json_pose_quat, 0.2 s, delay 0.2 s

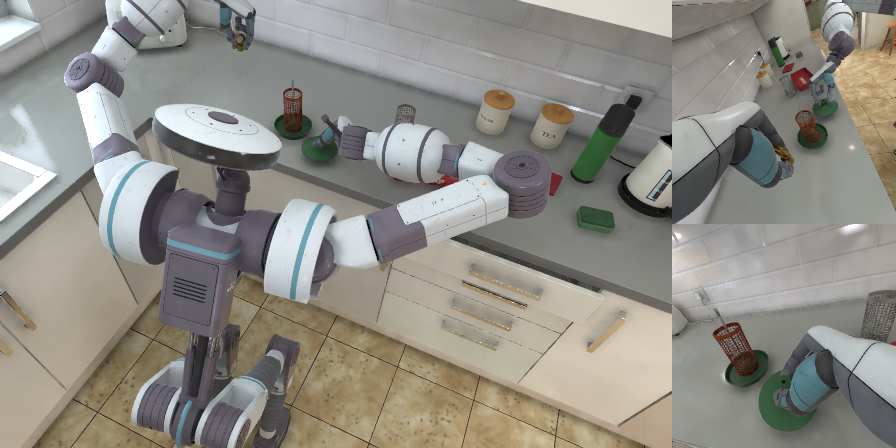R 625 -72 978, 15 67 -73, 98 -22 0, 8, tips 21 38 153, 23 78 155, 9 55 79. L 766 242 1164, -11 -3 -99, -22 98 0, 2, tips 22 -43 153, 24 -75 155, 9 -56 78. Camera -503 -380 1958, 63 13 -76, 27 -96 6
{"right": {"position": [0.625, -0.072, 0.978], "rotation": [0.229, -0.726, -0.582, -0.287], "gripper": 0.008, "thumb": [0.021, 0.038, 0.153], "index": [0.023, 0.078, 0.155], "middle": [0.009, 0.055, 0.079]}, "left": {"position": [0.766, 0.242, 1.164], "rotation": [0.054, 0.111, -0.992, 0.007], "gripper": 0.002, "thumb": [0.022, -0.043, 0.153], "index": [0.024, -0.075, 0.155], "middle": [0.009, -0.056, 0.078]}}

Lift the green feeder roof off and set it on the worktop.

{"right": {"position": [0.624, -0.072, 0.957], "rotation": [0.229, -0.726, -0.581, -0.287], "gripper": 0.000, "thumb": [0.025, 0.059, 0.146], "index": [0.027, 0.057, 0.147]}, "left": {"position": [0.765, 0.242, 1.164], "gripper": 0.000, "thumb": [0.024, -0.060, 0.148], "index": [0.027, -0.057, 0.149]}}
